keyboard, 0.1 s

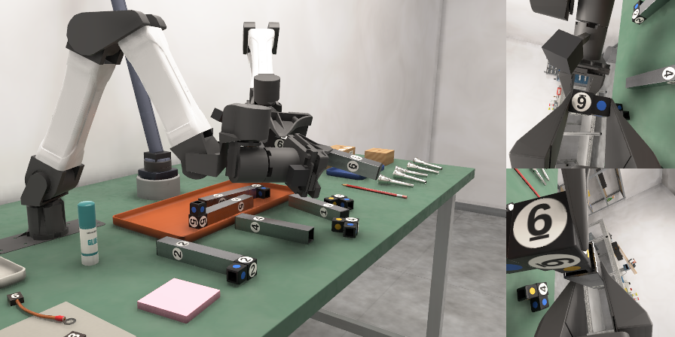R 129 160 839, 91 9 40, 17 -97 -18, 25. L 46 153 881, 34 23 -91, -18 97 18, 46. Camera 1103, 0 22 98, 100 -1 0

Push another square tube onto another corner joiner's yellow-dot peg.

R> x10 L> x10
